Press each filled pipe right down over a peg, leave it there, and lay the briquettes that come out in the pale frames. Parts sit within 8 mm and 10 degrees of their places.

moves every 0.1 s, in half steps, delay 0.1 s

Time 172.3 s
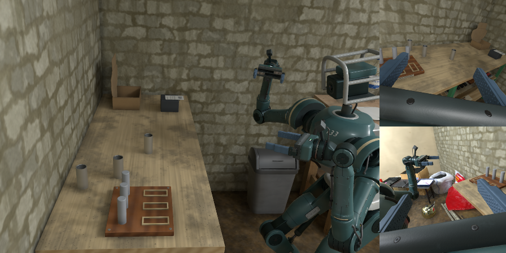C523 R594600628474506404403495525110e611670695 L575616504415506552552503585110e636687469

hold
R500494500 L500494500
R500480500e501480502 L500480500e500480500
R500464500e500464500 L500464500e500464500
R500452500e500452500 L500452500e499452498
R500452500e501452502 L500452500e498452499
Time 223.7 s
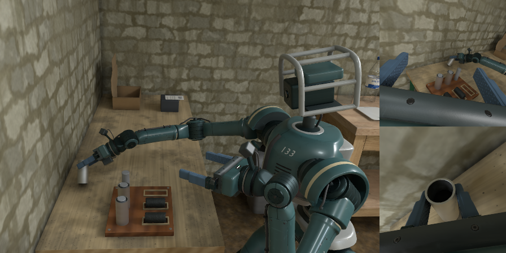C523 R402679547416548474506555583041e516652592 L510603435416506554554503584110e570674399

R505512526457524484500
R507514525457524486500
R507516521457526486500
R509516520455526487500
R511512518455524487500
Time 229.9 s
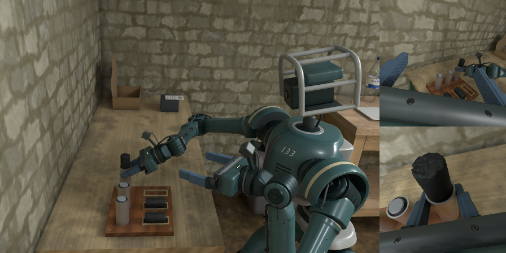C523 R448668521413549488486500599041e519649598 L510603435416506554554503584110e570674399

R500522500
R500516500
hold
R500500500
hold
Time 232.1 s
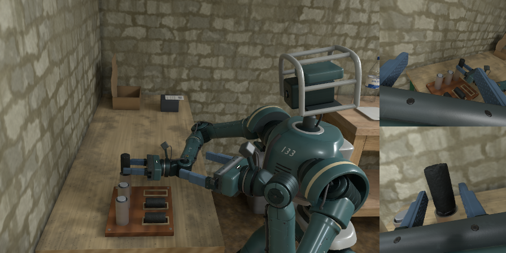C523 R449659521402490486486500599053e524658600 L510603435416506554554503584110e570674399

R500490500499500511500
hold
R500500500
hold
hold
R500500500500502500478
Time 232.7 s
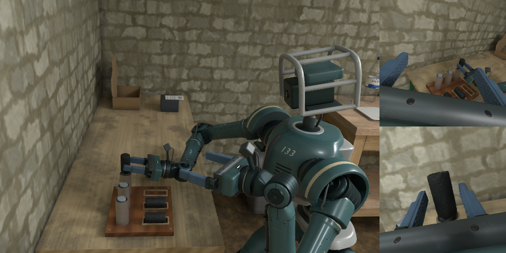C523 R450657521403481486486500599053e524660600 L510603435416506554554503584110e570674399

hold
hold
hold
hold
hold
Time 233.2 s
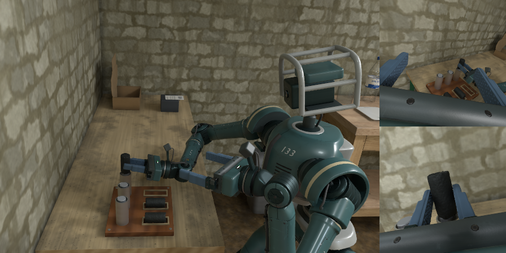C523 R450657521403481487487500599034e524660600 L510603435416506554554503584110e570674399

R502496499500500494496
R504490501502500485500
R511490503504500474500
R521498503505500464500
R530508503505502455500
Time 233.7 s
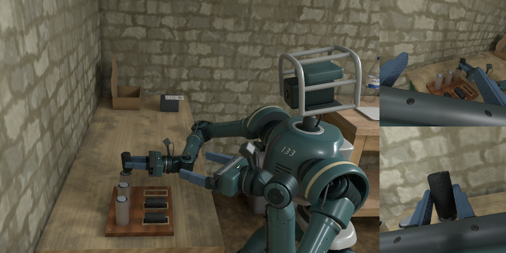C523 R451655521401495487487500599034e523657601 L510603435416506554554503584110e570674399

R533512502506502451500
R536514503507502449500
R538516504509502448500
R540518502507500449500
R538522503507500449500
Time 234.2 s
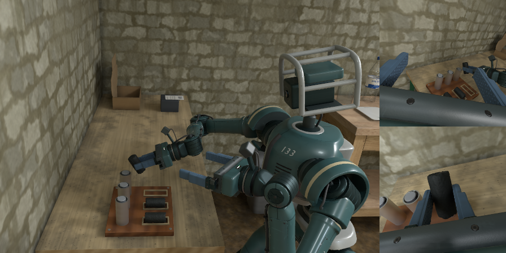C523 R461658522408539490489500599034e521650601 L510603435416506554554503584110e570674399

R536530503507502449500
R533540502507502447500
R532548502505502447500
R532552502505502449500
R532554502505502449500
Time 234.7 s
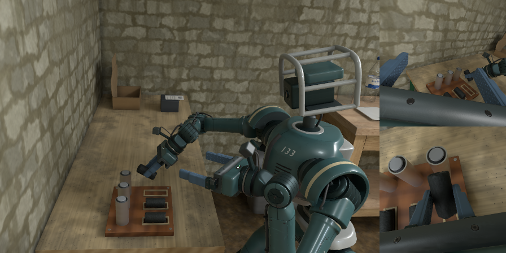C523 R470668523436577493490500600034e518647597 L510603435416506554554503584110e570674399

R530552503505502449500
R530546503504502451500
R526540504503502458500
R519530501504500468500
R513520501503500479500
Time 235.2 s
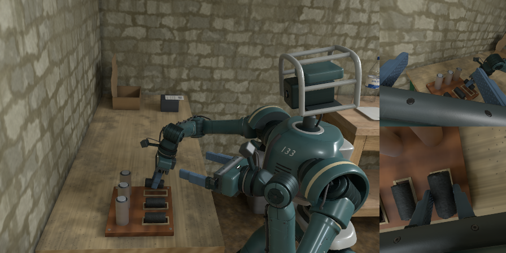C523 R477680523474596497492500600034e516649592 L510603435416506554554503584110e570674399

R509510502501500489500
hold
R500500500
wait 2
R498510499
R496522499
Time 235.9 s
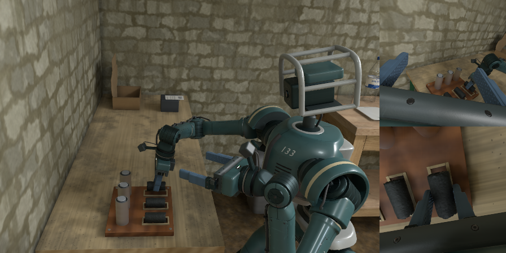C523 R479682523481598498492500600034e515650591 L510603435416506554554503584110e570674399

R498524499
R498518501500500500516
R500510500
R500504500
hold
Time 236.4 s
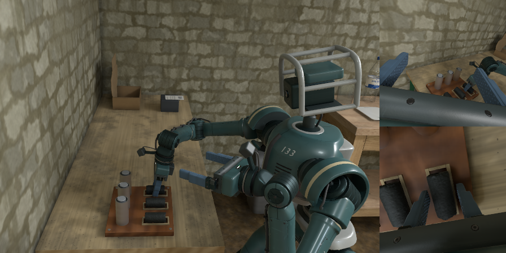C523 R478687523481598498492500600049e516651591 L510603435416506554554503584110e570674399

hold
hold
R500476500
R502450499501500502540e492472500
R511422501500500506540e489444507
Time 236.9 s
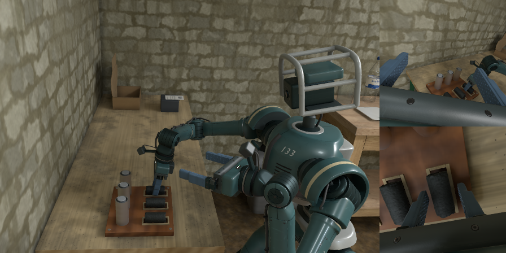C523 R478684523481598498492500600050e516651591 L510603435416506554554503584110e570674399

R524404504499500513540e491422515
R545396505498500515540e500406525
R566402506500500515540e508400529 Le500500500
R574416507499502513533e513406526
R570434508501502510500e513432517
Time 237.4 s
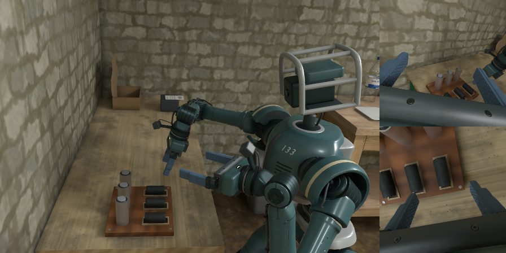C523 R489659524469595497492500600090e515630596 L510603435416506554554503584110e571674400

R553448507500500506500e514442513
R538468504499500504500e513456509
R519484501
hold
hold
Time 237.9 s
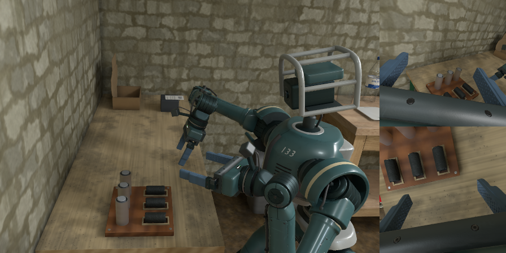C523 R499649525464593497492500600110e518617599 L510603435416506554554503584110e570674399

hold
hold
hold
hold
hold
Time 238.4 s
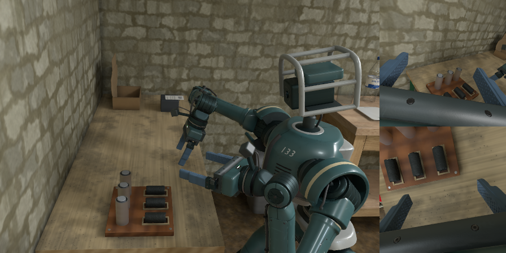C523 R499649525464593497492500600110e518617599 L510603435416506554554503584110e570674399

hold
hold
hold
hold
hold
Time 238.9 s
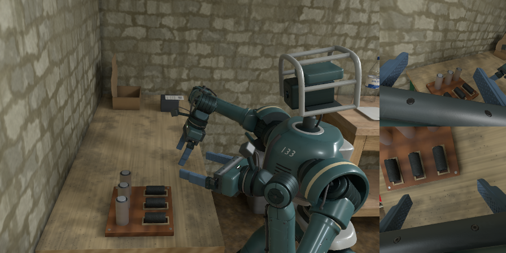C523 R499649525464593497492500600110e518617599 L510603435416506554554503584110e570674399

done
